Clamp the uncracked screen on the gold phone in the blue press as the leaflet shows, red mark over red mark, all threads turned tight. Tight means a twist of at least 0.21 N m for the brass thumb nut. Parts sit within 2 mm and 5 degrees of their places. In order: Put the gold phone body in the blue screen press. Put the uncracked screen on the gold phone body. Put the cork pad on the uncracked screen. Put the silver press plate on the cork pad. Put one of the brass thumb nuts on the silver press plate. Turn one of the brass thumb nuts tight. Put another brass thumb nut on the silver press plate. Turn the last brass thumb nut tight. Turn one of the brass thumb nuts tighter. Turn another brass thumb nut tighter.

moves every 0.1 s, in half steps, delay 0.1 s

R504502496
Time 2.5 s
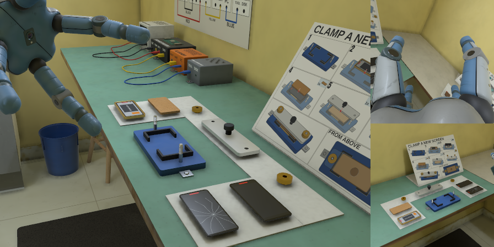C522 R469522357579520442439524424160t500407658i593500658m500593658r407500658e368473385

B505500503
B516500510
B531501519
B544501527
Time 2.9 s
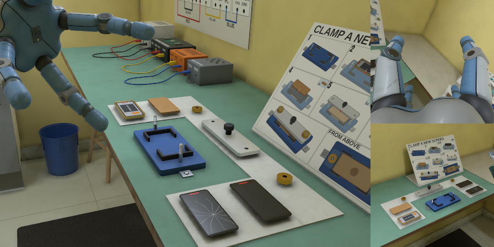C522 R472523361580520444441524423160t500407658i593500658m500593658r407500658e370473386

B552501529
R505508551 B556501532
B555502534
R501502499500500500500 B548501532
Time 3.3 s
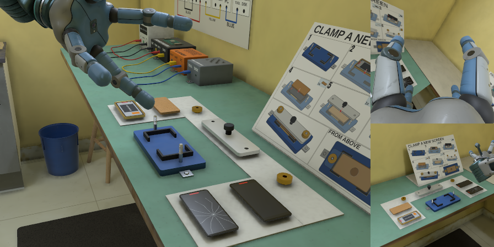C522 R487523386585521451447523418160t500407658i593500658m500593658r407500658e384473402

R504504499 B537501526
B522501513
hold
hold
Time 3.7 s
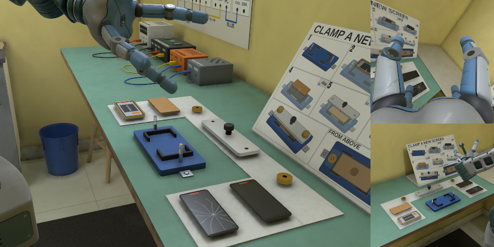C522 R495523402588521458453523414160t500407658i593500658m500593658r407500658e392473413

R502502499
hold
hold
hold
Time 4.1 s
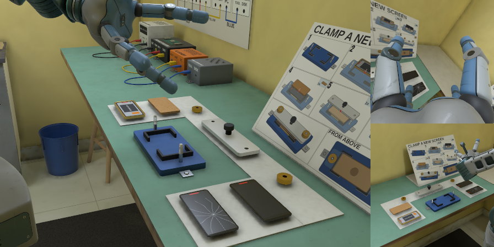C522 R494523401588521457453523415160t500407658i593500658m500593658r407500658e392473413

hold
hold
R502504503 E494503
E473516
E443535
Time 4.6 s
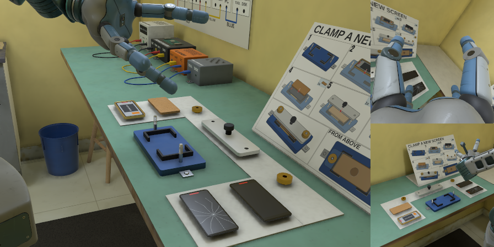C522 R494523400588521457453523415160t500407658i593500658m500593658r407500658e392473413

E414552
E402560
E410555
E439538
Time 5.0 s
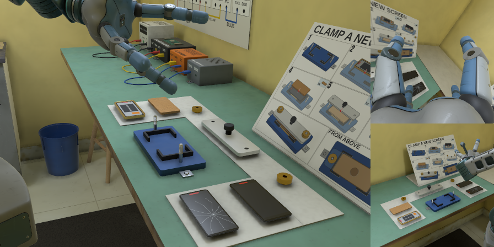C522 R494523401588521457453523415160t500407658i593500658m500593658r407500658e392473413

hold
hold
hold
hold
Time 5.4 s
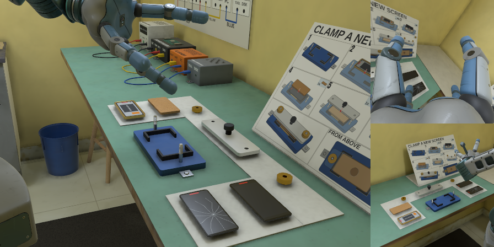C522 R494523401588521457453523415160t500407658i593500658m500593658r407500658e392473413

hold
hold
R498512521498500504500t500503500i497500500m500497500r503500500
R494522541498496510500t500512500i488500500m500488500r512500500
R492532568493490527500t500512500
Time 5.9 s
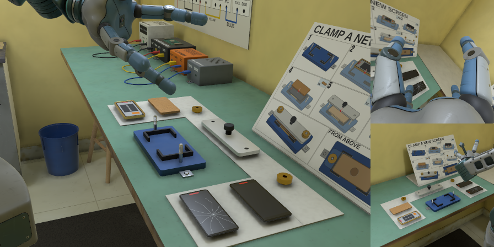C522 R494524403588522458453522414160t500409658i591500658m500591658r409500658e393473414

R491542585490484546500t500511499i489500499m500489499r511500499
R488550599488476556500t500511499i490500499m500489499r510500499
R486556607488468562500t500512500i489500500m500489500r511500500
R481556609489460563500t500513500i488500500m500488500r512500500
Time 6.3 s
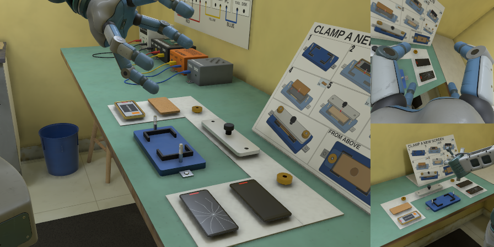C522 R491534421582547466461501408131t500426657i576500657m500576657r424500657e393473415

R481556609493456560500t500512500i488500500m500488500r512500500
R477556609496452557500t500505500i489500500m500489500r511500500
R475556609499448556500t500504500i495500500m500495500r505500500
R471554607504444554500t500503500i497500500m500497500r503500500
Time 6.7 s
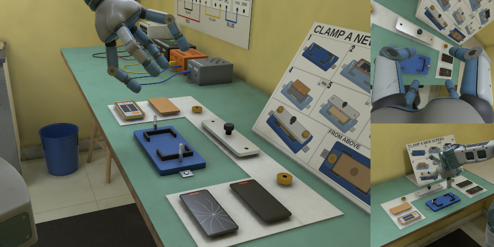C522 R485546444563576486496485401106t500438657i563500657m500562657r437500657e396473417

R469552606508442549500t500509500i490500500m500490500r510500500
R466550605512438544500t500503500i495500500m500495500r505500500
R463550606517434542500t500498500i501500500m500501500r499500500
R461550605525432538500i504500500r496500500
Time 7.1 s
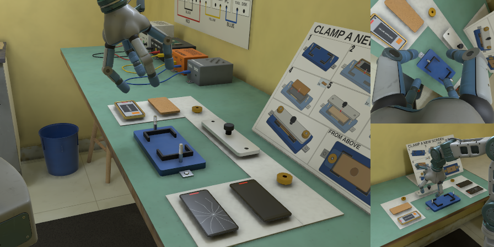C522 R477557466535593511541495409094t500444657i557500658m500556658r443500658e403474420

R461550605531432536500
R461550605536430532500e561512514
R462550603541432527500
R464548593544440520500
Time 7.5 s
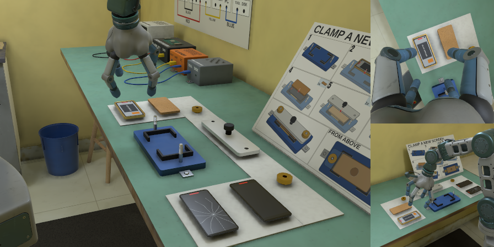C522 R467567488500592538577524441101t500440657i560500658m500560658r440500658e418476426

R473546582541454517500
R482540560528472511500
R492532540
R497518523
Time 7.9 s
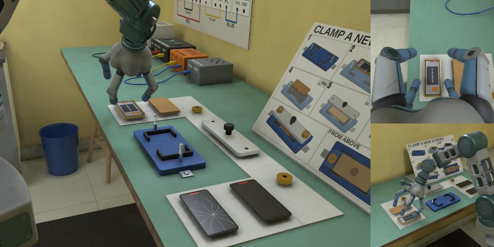C522 R460575503478581554587541473101t500440657i560500658m500560657r440500658e436483433

hold
hold
R504504502
hold
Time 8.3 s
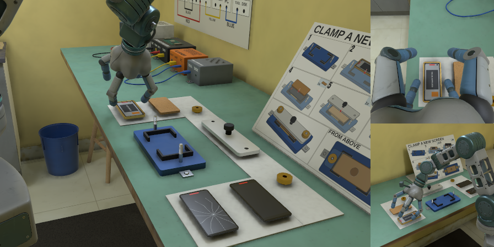C522 R460576505478581555587542473101t500440657i560500658m500560657r440500658e437485435

hold
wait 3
R507504505
hold
hold
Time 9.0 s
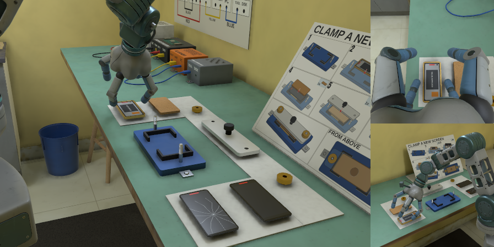C522 R460576505478581555587542473101t500440657i560500658m500560657r440500658e438485435

hold
R504512502500498500500
R504522500
R504528500500498500500
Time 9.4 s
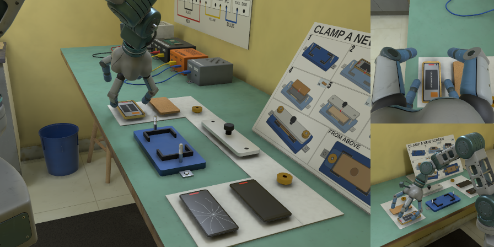C522 R460578505478581555587542473101t500440657i560500658m500560657r440500658e438485435

R502526501
R503522503
R503518503
R504512502
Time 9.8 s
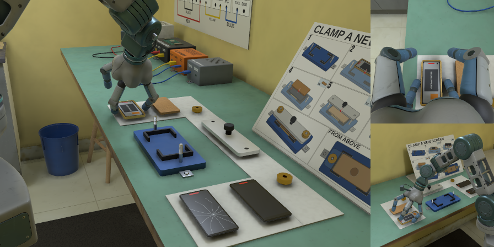C522 R460582505478581555587542474101t500440657i560500658m500560657r440500657e440487436

R504512502500500500500
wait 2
R503512503t500506500i494500500m500494500r506500500
Rt500512500i488500500m500488500r512500500
Rt500512500i488500500m500488500r502500500
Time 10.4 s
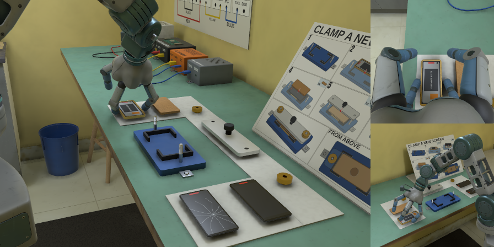C522 R460583504478581554587541474094t500443657i557500658m500556657r444500657e440487437

Rt500499500i499500500m500499500r501500500
R501508503t500498499i498500499m500496499r505500499
Rt500502499i494500498m500490498r511500499
Rt500506499i490500498m500488498r513500498
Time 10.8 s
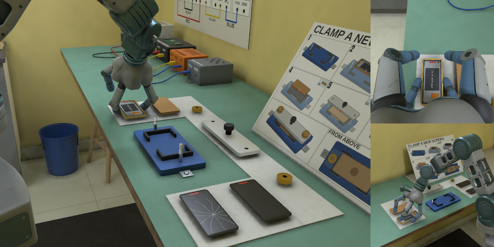C522 R460583504478581555587542474085t500448657i550500657m500552657r448500657e441487437

hold
hold
Ri499500500
Rr511500499
R504498502
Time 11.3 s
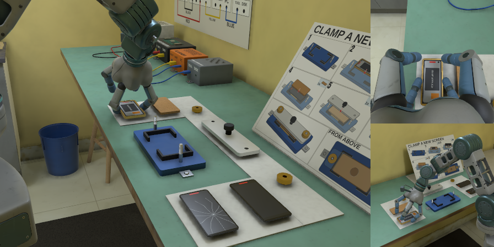C522 R460583504478581555587541474079t500453656i542500656m500551657r449500657e441487437

R507480494
R516462476
R529452451
R539452432500498500500
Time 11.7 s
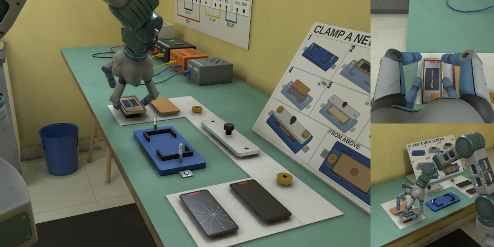C522 R462578501478581555587542474079t500453656i542500656m500551657r449500657e440485434

R547458418
R549466408
R550474404499498502500
R553482403
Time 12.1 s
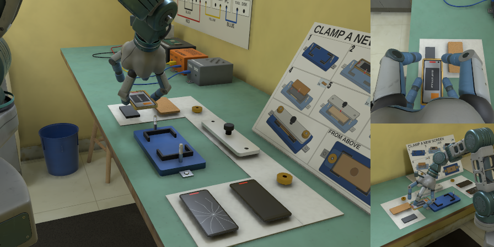C522 R471569483478581555588541475079t500453656i542500656m500551657r449500657e440480425

R554490401
R554500401499498502500
R552510400e516502455
R550528410499498502500
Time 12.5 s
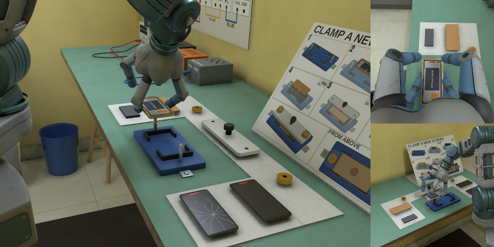C522 R481567462477580555588542475079t500453656i542500656m500551657r449500657e445479417

R539546425
R529554451498498499500
R516548476
R507534494
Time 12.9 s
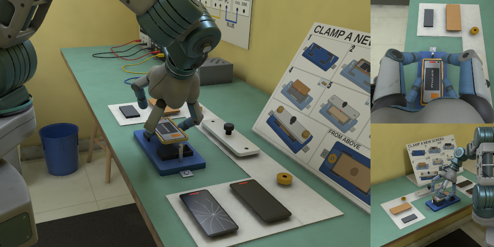C522 R488575449476580555588542477079t500453656i542500656m500551657r449500657e454483410

R504518500
hold
hold
hold
